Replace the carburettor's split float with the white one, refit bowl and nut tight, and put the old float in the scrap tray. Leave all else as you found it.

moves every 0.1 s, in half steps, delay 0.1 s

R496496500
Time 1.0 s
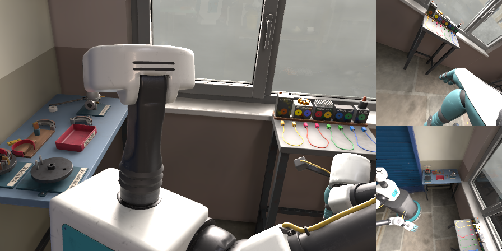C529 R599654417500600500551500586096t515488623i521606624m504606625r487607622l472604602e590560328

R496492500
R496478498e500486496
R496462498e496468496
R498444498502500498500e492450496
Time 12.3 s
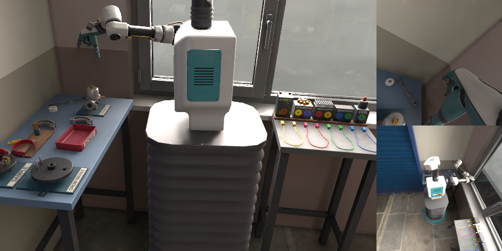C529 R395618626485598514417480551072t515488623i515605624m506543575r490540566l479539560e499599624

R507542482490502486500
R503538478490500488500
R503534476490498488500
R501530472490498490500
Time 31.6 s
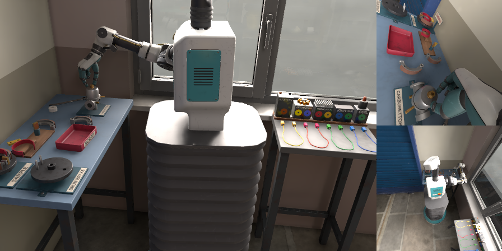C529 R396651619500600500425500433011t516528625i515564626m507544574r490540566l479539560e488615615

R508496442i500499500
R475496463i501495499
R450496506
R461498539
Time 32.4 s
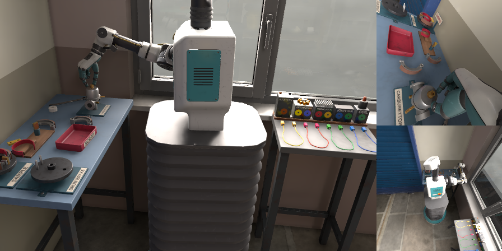C529 R397651619500600500425500433009t514529624i515564625m507544574r490540566l479539560e491613617

R508496444t501499501
R475496465
R450496506
R461498537
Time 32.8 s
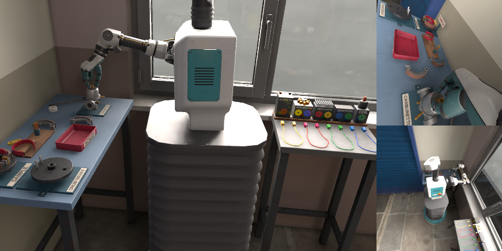C529 R398651612500600500426500433010t515529625i515565625m507544574r490540566l479539560e492614617

R495498548t497502499
R529498531t493506498
R550496492
R541494457
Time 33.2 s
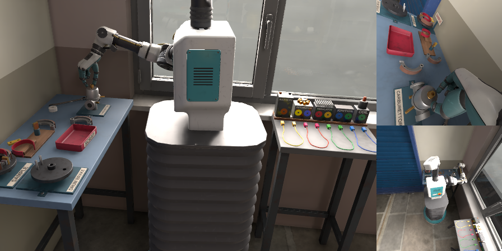C529 R396651619500600500425500433010t515529624i515564625m507544574r490540566l479539560e488615615

R508496444t500500501
R475496465t501499500
R450496506
R461498539
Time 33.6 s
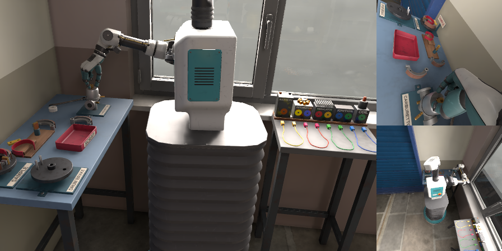C529 R398651612500600500426500433010t515529624i515565625m507544574r490540566l479539560e492614617

R496498550
R529498531t492506499
R550496492t497503500
R541494457t500501500
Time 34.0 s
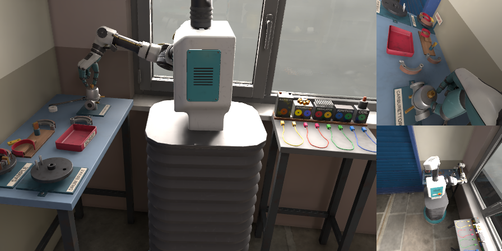C529 R396651619500600500425500433011t515528624i515564625m507544574r490540566l479539560e487615615

R508496442
R475496463
R450496506
R461498539
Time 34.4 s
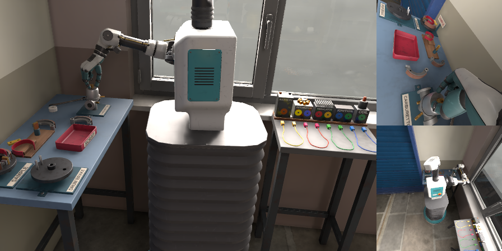C529 R398651612500600500426500433010t515529624i515565625m507544574r490540566l479539560e492614617

R496498550
R529498529t497506499
R552496492t499502500
R543494457
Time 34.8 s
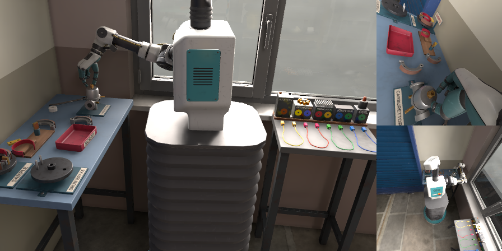C529 R395651619500600500425500433010t515528624i515564625m507544574r490540566l479539560e487615615

R508496446i500499500
R471496467i500496499
R448498506i500499500
R459498533
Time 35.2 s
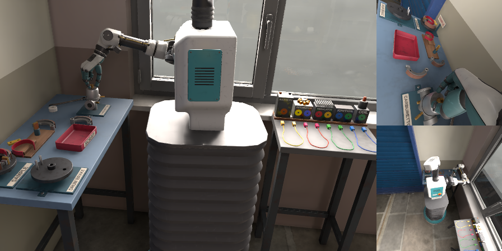C529 R397651612500600500426500433010t515529624i515565625m507544574r490540566l479539560e488617614

R489498532
R514498514t498506499
R526496495
R524494485t500501500
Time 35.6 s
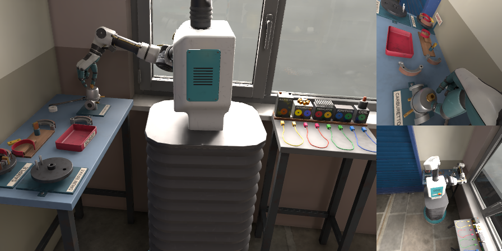C529 R395651617500600500426500433010t515529624i515565626m507544574r490540566l479539560e488616615

Rt500499500
Rt500499500
hold
hold
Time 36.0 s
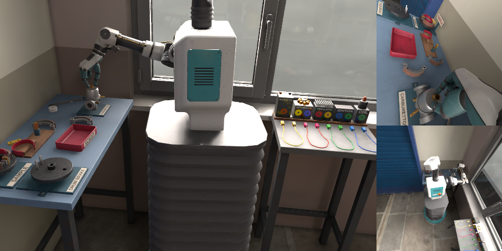C529 R397651615500600500426500433010t515529624i515565626m507544574r490540566l479539560e490615616

R502496498500512500500
R502496496500524500500t500505500i500494500
R502496498500534500500
R500498498500532500500t500505500i500494500
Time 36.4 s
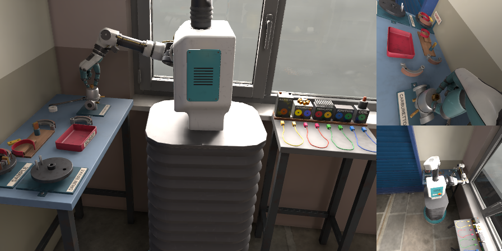C529 R397651616500600500421500439009t515530624i515563626m507544574r490540566l479539560e492614617

R500498500500524500500t500505500i501494500
Rt501503499i501495499
R502498498500496500500t501508497i501491496m500500498r500500498l500501498
R502498498500482500500t502514495i503486494m500500497r500500497l501500497
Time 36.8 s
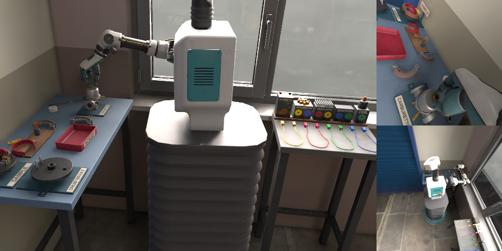C529 R397651616500600500412500452003t515533625i516558626m507544574r490540566l479539560e496612619

R500496498500468500500m500500497r500500497l501500497
R500494498500460500500t501514496i502486495m500500497r500500497l501501497
R502492496500458500500m500500497r500500497l501500497
R502490498500460500500m500500497r500500497l500500498
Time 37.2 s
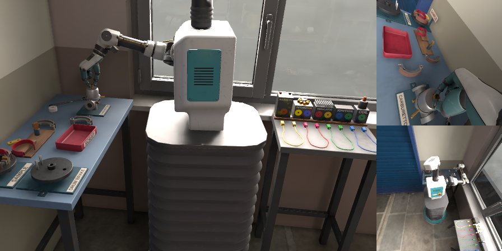C529 R397651616500600500422500438001t515534624i517558625m507544571r490540562l479539556e491614617

R502490498502474500500t502514496m500500497r500500497l500500498
R500494498500488500500
R502496498m500500497r500501498l500501498
R502496498
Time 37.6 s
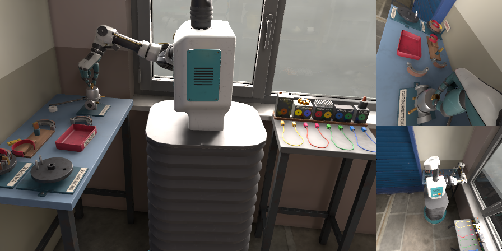C529 R397650616500600500434500425001t515534624i516558625m507544567r490540559l479540553e486616614

Rm500500497r500501498l500501498
hold
R502494498
R502486498m500501498r499502499l500501499
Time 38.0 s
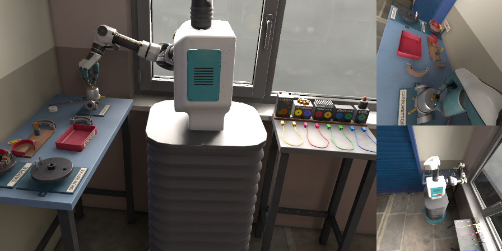C529 R397650616500600500434500425002t515534624i516558625m507544564r490541557l478541551e486616614

R498478498
R482476501500508500500
R462482507500518500500
R438490512500530500500
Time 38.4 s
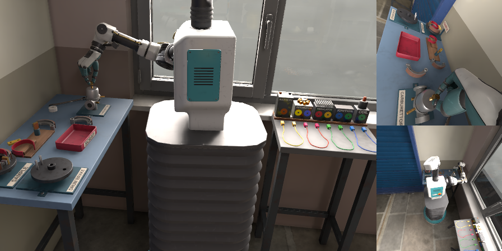C529 R395647616500600500432500426002t515534624i516558625m507545562r490543556l478542551e482616612

R422494516502536500500
R414498517502540500500
R414500517502540500500
R422516516502540500500
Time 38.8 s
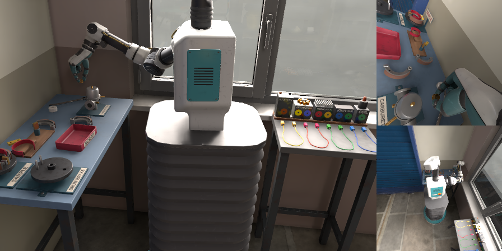C529 R383647619500600499419500441002t515534624i516558625m507545562r490543556l478542550e471619605

R430532514502540502500
R438550514502542502500
R446558512502542502500
R466570507502542500500
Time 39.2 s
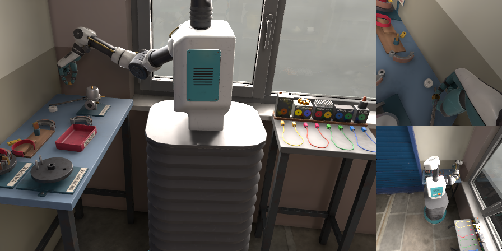C529 R368652622500600499407500464002t515534624i516558625m507545562r490543556l478542550e458619595

R486578502502540502500
R500586500502540502500
R504586500502538502500
R504574498502526500500
